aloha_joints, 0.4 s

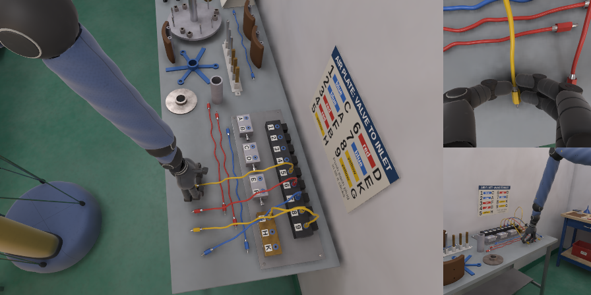R joints -1 103 -85 95 -4 -7 -92, 107 -978 6, 1 -26 -97, -100 -4 0, 8, tips 0 -19 159, 15 6 160, -15 17 160. Torso joints 899. Base. Camera -252 -1130 1041, 46 7 -88, 13 -99 -1
[-0.019, 1.802, -1.483, 1.655, -0.063, -0.125, -1.599, 0.05, 0.000, -0.019, 0.159, 0.015, 0.006, 0.160, -0.015, 0.017, 0.160, 0.899, 0.000, 0.000, 0.000]

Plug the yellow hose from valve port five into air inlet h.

[-0.020, 1.812, -1.484, 1.663, -0.062, -0.123, -1.599, 0.00, 0.000, -0.011, 0.155, 0.015, 0.002, 0.157, -0.015, 0.012, 0.158, 0.899, 0.000, 0.000, 0.000]
